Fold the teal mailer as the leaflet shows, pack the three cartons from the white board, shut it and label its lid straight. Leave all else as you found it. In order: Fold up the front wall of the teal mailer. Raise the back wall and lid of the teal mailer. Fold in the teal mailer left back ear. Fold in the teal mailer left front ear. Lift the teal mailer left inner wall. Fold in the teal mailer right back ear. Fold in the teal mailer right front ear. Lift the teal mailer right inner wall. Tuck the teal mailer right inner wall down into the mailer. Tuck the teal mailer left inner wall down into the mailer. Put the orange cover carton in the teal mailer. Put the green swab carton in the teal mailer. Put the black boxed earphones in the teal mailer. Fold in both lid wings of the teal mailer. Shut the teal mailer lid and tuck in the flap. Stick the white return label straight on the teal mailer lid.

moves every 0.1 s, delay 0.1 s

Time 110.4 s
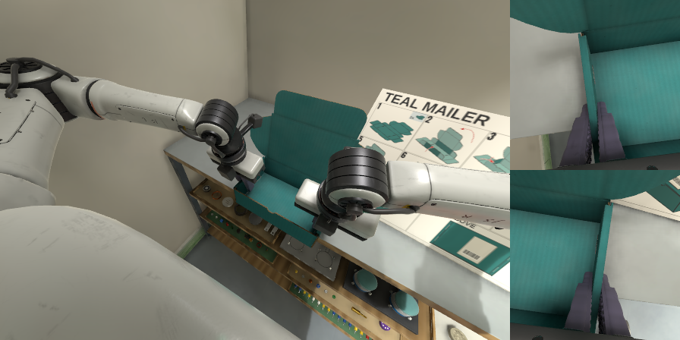C546 R541604299517596524583500445009e600533255 L494604330516596524583500444009e409530322 E528546

hold
hold
R500497500
R498486497
R496473495
R496467495
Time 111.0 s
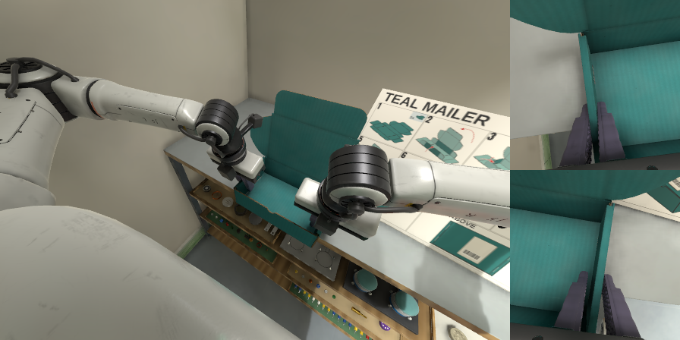C546 R540602298516596524584500445022e599531255 L494604330516596524583500444009e409530322 E528546

R497467496
R498467496
R498469497
R499481498
hold
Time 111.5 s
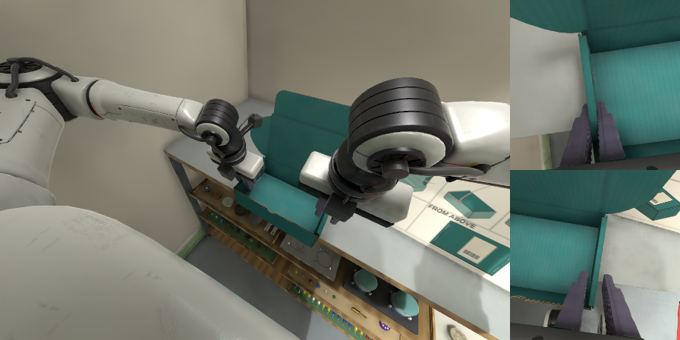C546 R539585296516596524584500445022e599522254 L494604330516596524583500445009e409530322 E528546

hold
hold
hold
R490500511510483501496 L500500500500500500506
R480499522519466502500
R478498525522460502500e523512481
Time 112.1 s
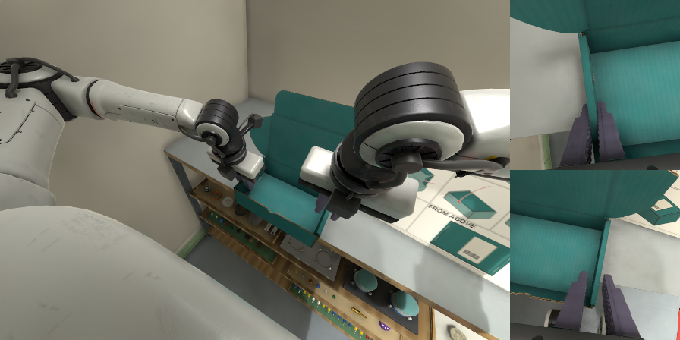C546 R537582298513594531589503454022e600522253 L495604330516596524583500445009e409530321 E528546

R478498526522460502500
R477497526523460502500
R476498526523460503496
R473498528523461504500e521527475
R470498531523464504496
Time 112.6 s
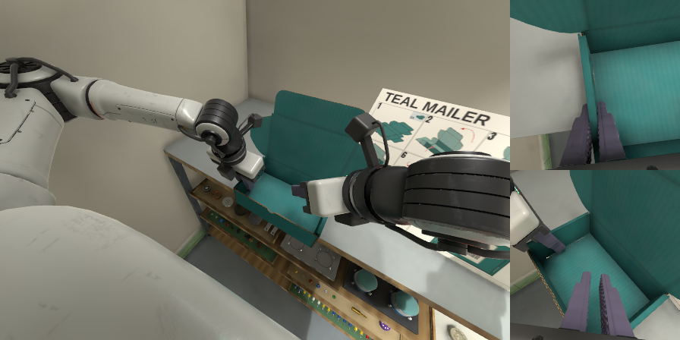C546 R524581312472573562594509532014e613533242 L494604330516596524583500444009e409530321 E528546

R464498536522474506500
R458500539518485509497
R457508537513493510500
R462514532510497509497e473544520
R478514519506499506500e481532510 L500501500
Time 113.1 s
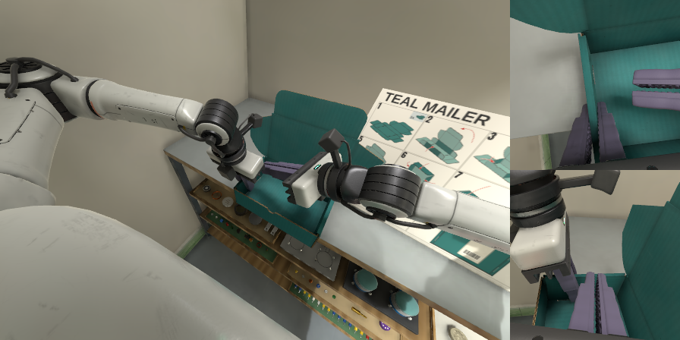C546 R503582331438545565572500569004e608550246 L494604330516596524583500444009e409530321 E528546

R493512507e493520500 L500502500
R500511501e497512498 L500503500
R500511500e499508498 L500504500
R500513501e499507498 L500506500
R501515501e498507499 L500507500
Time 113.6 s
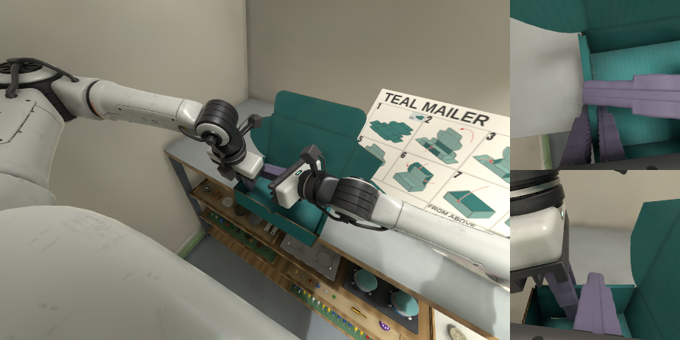C546 R498587336435536566571499570000e603560248 L494604331516596524583500444009e409530322 E528546

R501515501e498505500
Re498501502
R500509502 L500505500
R500503502 L500503500
R500493501 L500502500
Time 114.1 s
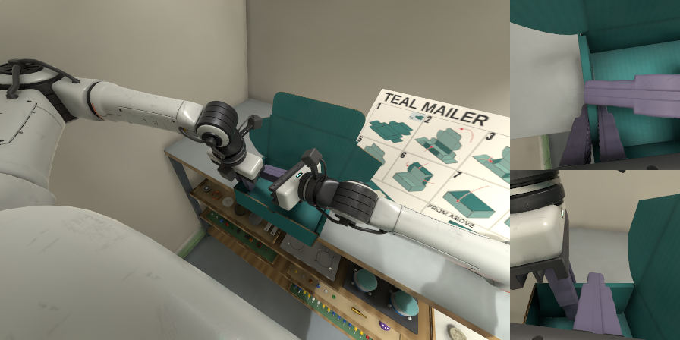C546 R498587336434535567571499570000e603561248 L494605331516596525583500445009e409531322 E528546

R502483498 L500501500
R518474485497501498500e518468491
R536473470494501495500e532453476
R543482459490502491500e531446470
R544494453486503488500e525447467 Le500501500
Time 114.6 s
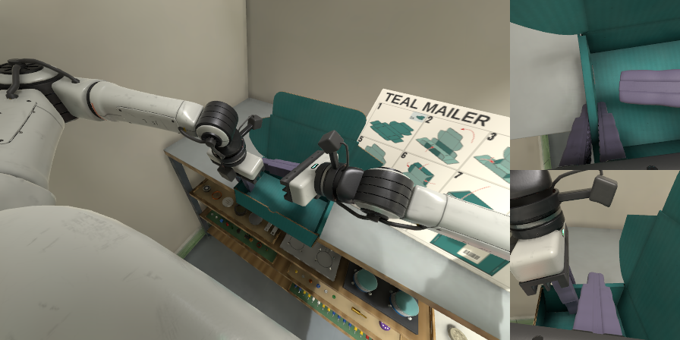C546 R506577329437542566572500569000e611547243 L494605331517596525583500445009e409531322 E528546

R544498450484503486500
R544499450483503486500
R545499450483503486500
R546499452483503486500e510475464
R551499458485502488500e509484461
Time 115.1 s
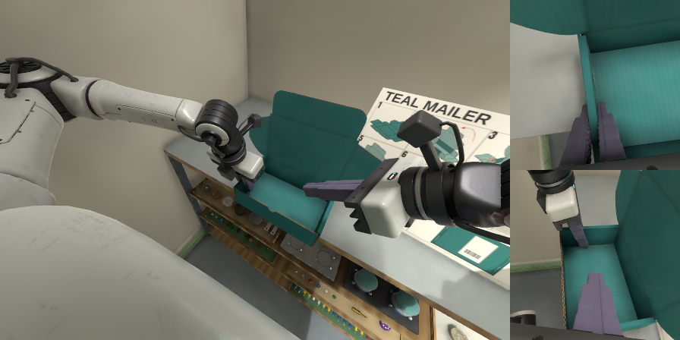C546 R530574302455572553577500564000e622525223 L495604331517596525583500445009e409530322 E528546

R555500464487501490500e509495459
R559500468489501492500e507502458
R560499471489501492500
R561499471489501492500
R561500471490501492500
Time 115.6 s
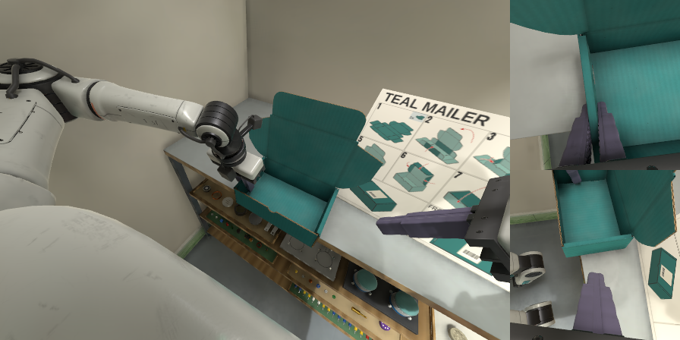C546 R561574283471588537579500562000e627523200 L494605331516596525583500445009e409530322 E528546

R561500471490501492500
R561499472490500492500
R560498472491492489500e498502482
R560498472493482486500e498502484
R558498473495473484500e498504486
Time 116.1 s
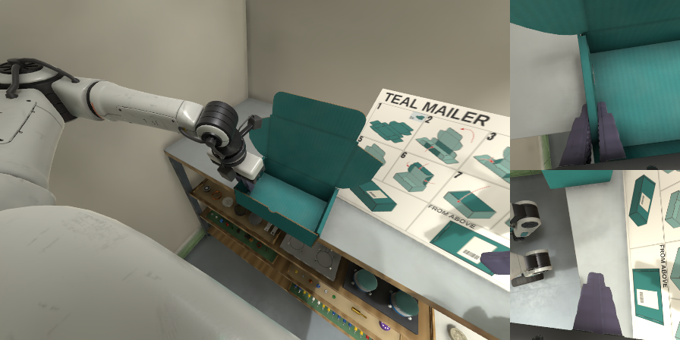C546 R593573267485597520576498565000e626527184 L494605331516596525583500445009e409530322 E528546

R556499474495468484500e498504486
R554498474495466483500e497503484
R554498474496465483500
R554498474496465483500
R555498476496466483500
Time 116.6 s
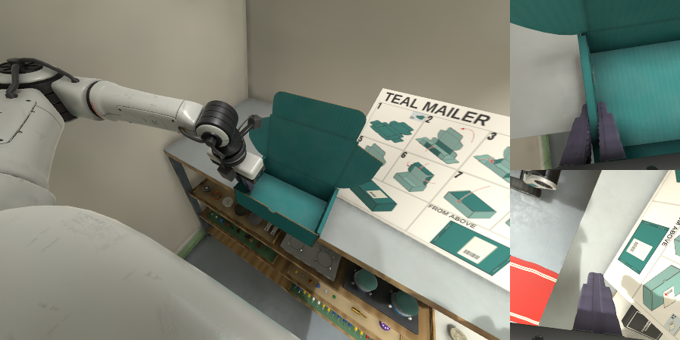C546 R621572254503599511531489594000e625529175 L494604330516596524583500445009e409530322 E528546

R558498484496468483500
R562498493496471484500
R564499507496476486500
R560500516497483489500
R537500513498491493500
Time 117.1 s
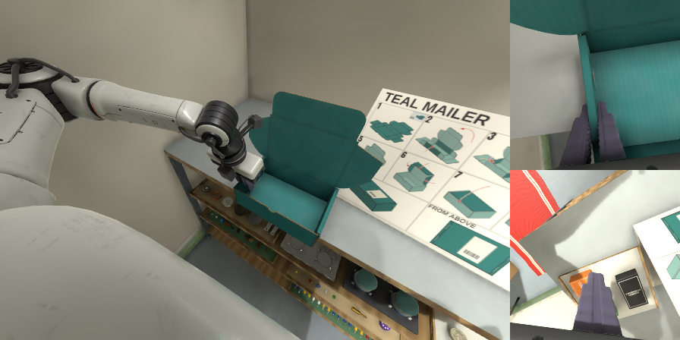C546 R656571248526596514466496594000e623533169 L494605331516596524583500445009e409530322 E528546

R513500505
hold
hold
hold
hold
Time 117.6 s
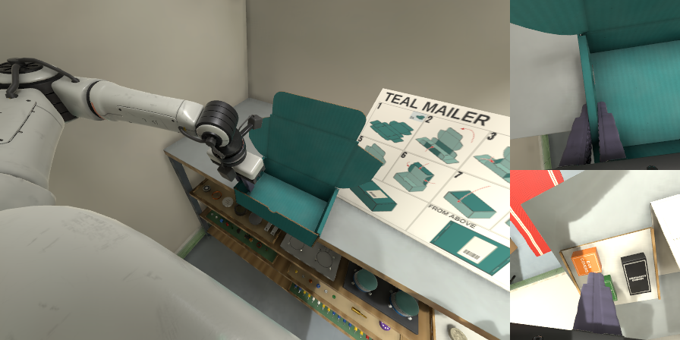C546 R665571251531594514458500591000e624532173 L494605330516596524583500445009e409530322 E528546

hold
R501501501
hold
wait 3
Re499496498 L500502500e501500501
Re499493497 Le502497501
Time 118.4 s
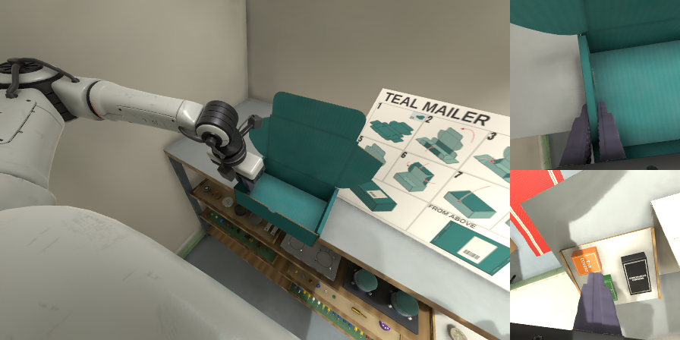C546 R665571251531594514458500591000e625532173 L494605330516596524583500445009e409530322 E528546

R500501500e499492497 Le502494501
Re499490497 Le502493502
Re499488496 Le503492502
Re499486496 Le503490502
Re499485496 Le504489502
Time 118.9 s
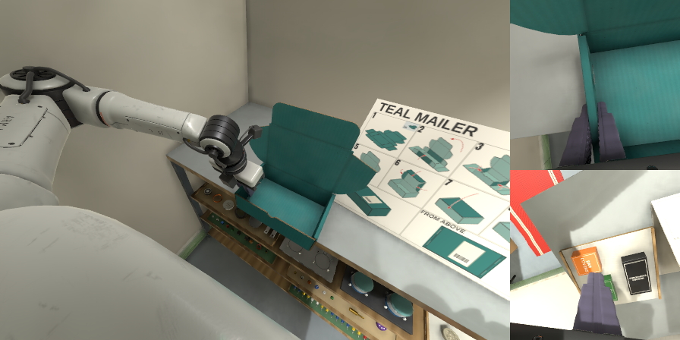C546 R665579251531594514458500591000e624534171 L495612331516596525583500445009e410534322 E528546

Re499483496 Le504489502
Re499483496 Le504489502
Re499484497 Le504489502
R500500500e499485498 Le504490502
Re499485498 Le504491502
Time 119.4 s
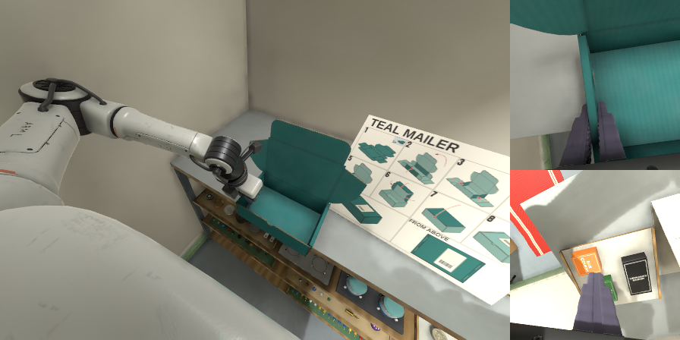C546 R665590251531594514458500591000e624536170 L494623331516596525583500445009e412539323 E528546

Re500487499 L500501500e503492501
Re500490499 Le503494501
R500499500e500493499 Le502496501
Re500495500
hold
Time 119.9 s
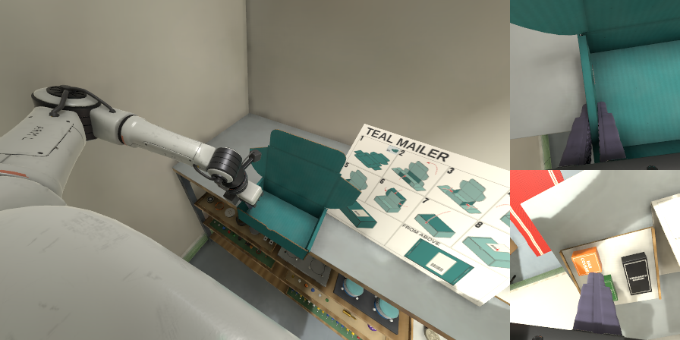C546 R665596251531594514458500591000e623535169 L494629331516596525583500445009e413541324 E528546

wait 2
R500500499 L501501500 B500500501
R501500497 L502501500 B500500504
R501500496500501500500 L503501500 B500500508
R501500494 L504501500500501501500 B500500511
R502499491500501500500 L505501500500502501500 B500500514
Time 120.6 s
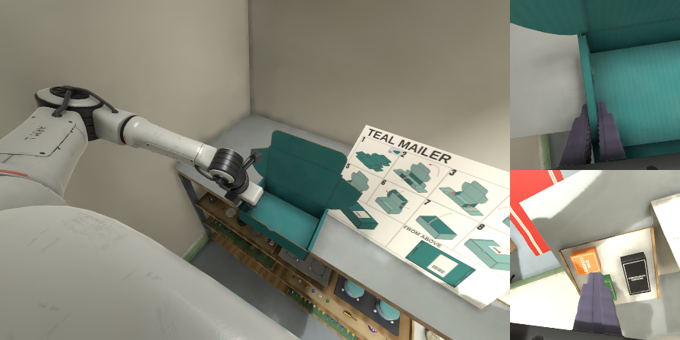C546 R665596250531594514458500591000e623536169 L495629330517596524583500444009e413541324 E528546

R503499488500502500500 L507501500500502500500 B500500516
R503500485500503500500 L509501500500502500500 B500500519
R503500482500503500500 L512501500500503501500 B500500520
R503500479500503500500 L513501500500503501500 B500500521
R503500477499504500500 L514501499500504500500 B500500521
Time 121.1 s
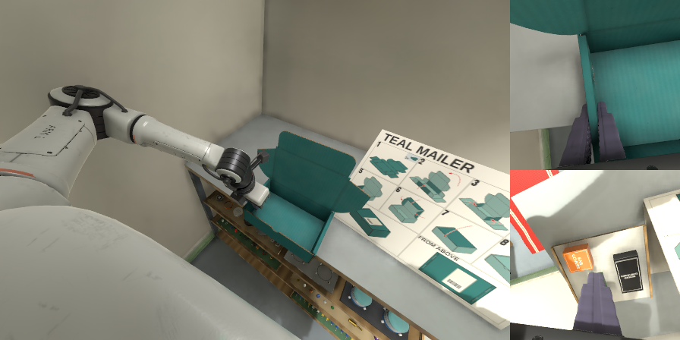C546 R667596242532594513462500593000e621537163 L501629330517596524580500441009e418541326 E528546

R503500476499504500500 L515501498500504500500 B500500521
R503500476500504500500 L516501498500504501500 B500500521
R503500476500504500500 L516501498500504501500 B500500519
R502500476500504500500 L515501498500504500500 B500500517
R501500478500504500500 L514501498500503500500 B500500515
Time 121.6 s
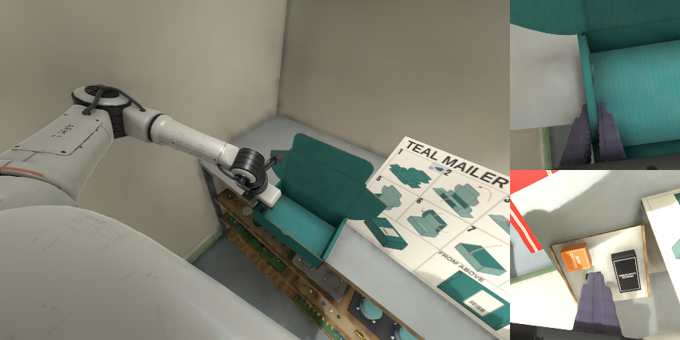C546 R668596230532594511469500595000e616540155 L508630329519596522576500435009e425542328 E528546

R501500480500503500500 L514501498500503500500 B500500512
R502501483500503500500 L513501498500503500500e513499502 B500500508
R501501486e494504493 L510501498500503500500e509496502 B500500504
R500500489499502500500 L508501498e509500501
R500500491 L506501498500501500500e505501501
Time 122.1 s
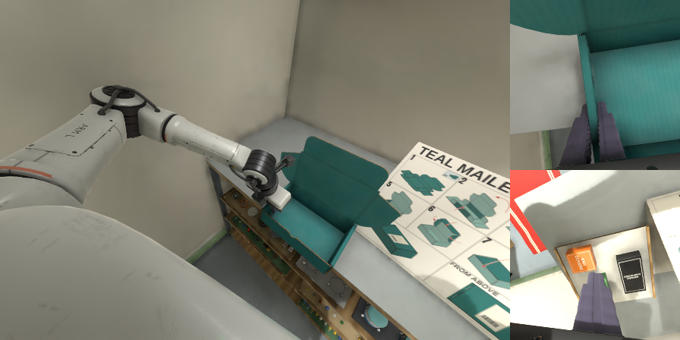C546 R669597219533594509475500597000e611542147 L516630328520596521572500430009e433542329 E528546

R501500494500501500500 L505501499
L502501500500501500500
L502501500
hold
R500500500
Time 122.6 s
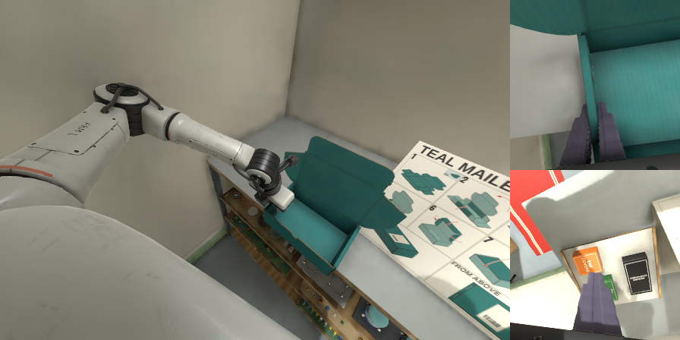C546 R669596216533594508477500597000e610543146 L518629327520596521571500429009e434542330 E528546

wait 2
L500500500
E489500
E464502
E431504
E400506
E379507
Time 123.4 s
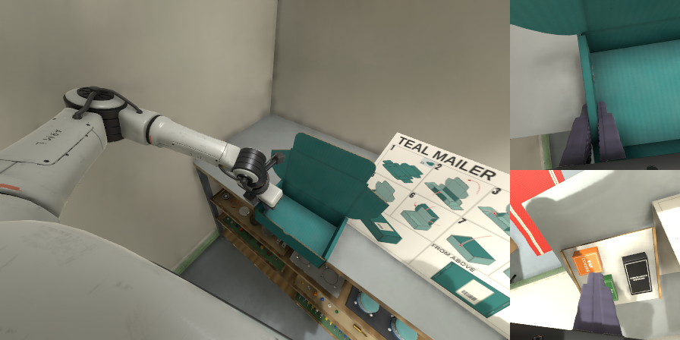C546 R670596238532594512464500593000e620543161 L505629329517596523579500439009e422541320 E521546

E374508
E384507
E410505
E445503
hold
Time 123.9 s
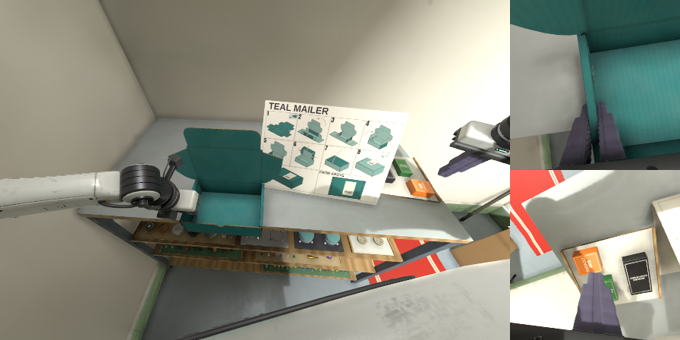C549 R632595336519594529416500555000e637542244 L445628313501596529600500497009e383541257 E485548

hold
hold
hold
hold
hold
R504505504497513506540 L487499500500499500490
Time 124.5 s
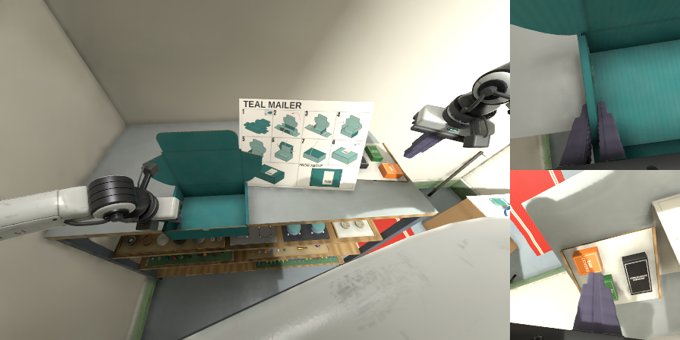C549 R621595348516594530412500547000e635542257 L437628308498596529600500506009e380541246 E480549

R509510507493525512540 L474498500500498500500
R510511508492529514540 L466499501500497500500
R510511508492529514540 L465499502500496500500
R510511508493529515540 L465499503500494500500
R510511508493529514540 L467500503500493500500
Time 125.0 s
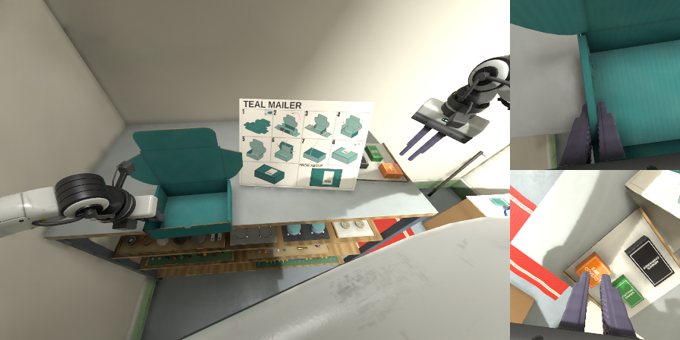C549 R626600352504599513444492582027e632539267 L422628308496596529599500512009e376540238 E480549

R510511508492529514537 L471500504500493500500e496496491
R510511509492529514500 L477500504500493500500
R511511509493530514500 L483500505501494500500
R510510508494528512500 L488500504501495500500
R507505505497517507500 L494499503500497500500
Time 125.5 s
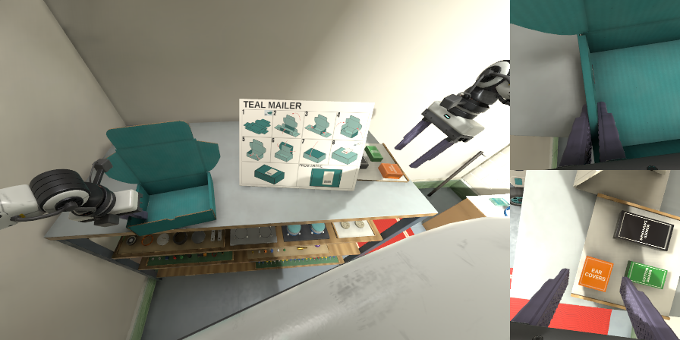C549 R631606356480598502499498600075e627536281 L409628310493596528597500524009e373539233 E480549

R503502502499505502500
hold
hold
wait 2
R501500499
hold
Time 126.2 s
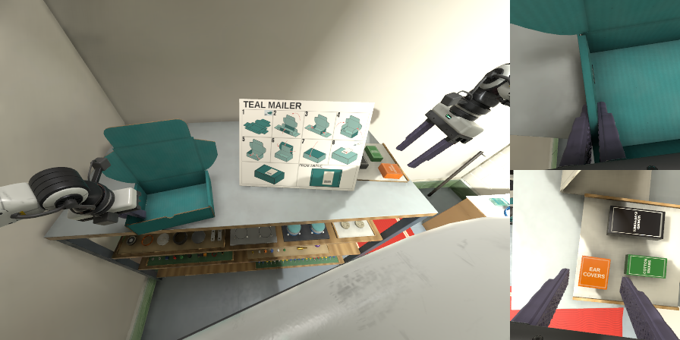C549 R632607357476597502508500600075e625536285 L408628311492596528597500526009e373539233 E480549

hold
hold
R499510500 L500500500500500500513
R497520500
R497524500
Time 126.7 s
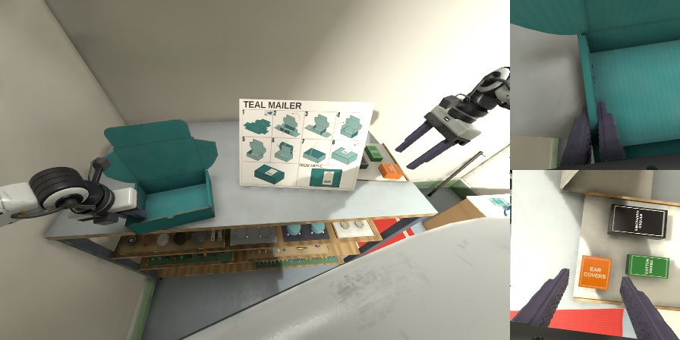C549 R632610357476597502508500600075e625536285 L408628311492596528597500526009e373539233 E480549

R497524501
R497523501
R497522500500499500500 L500496499
R499518500 L501477495
R500513500 L501457491500501500500
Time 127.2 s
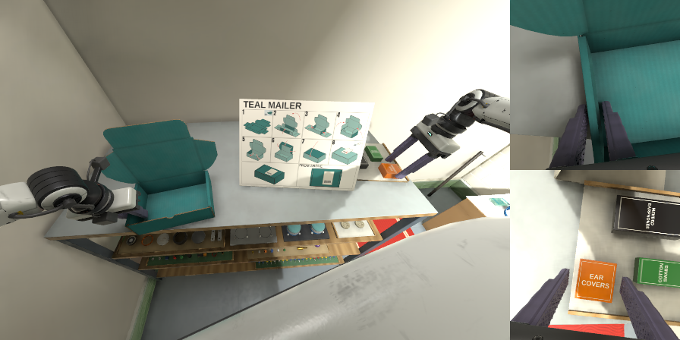C549 R631623357476597501507501600075e624539287 L408626310492596528597500526022e373539233 E480549

R500507500 L496450492499508501500
L489453497496517502500
L480463502494527502500
L474474505493534503500
L473481508492536503500e503490506
